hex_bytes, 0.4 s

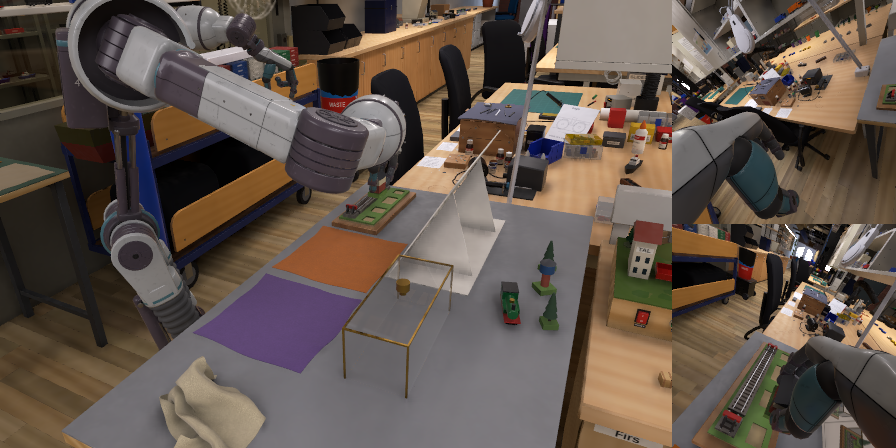R 103 531 1357, -16 98 8, 49 0 87, 40, tips 22 26 153, 34 86 155, 9 86 155. L -206 379 1848, 0 100 0, -90 0 -44, 35, tips 21 -20 153, 21 -96 155, 9 -54 93. Base. Camera 1506, -1 44 90, 100 3 0

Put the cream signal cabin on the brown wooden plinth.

84EB60951800800800C9C800800800800800800800800800800800800800800800B47800800800800800800800800800800800800
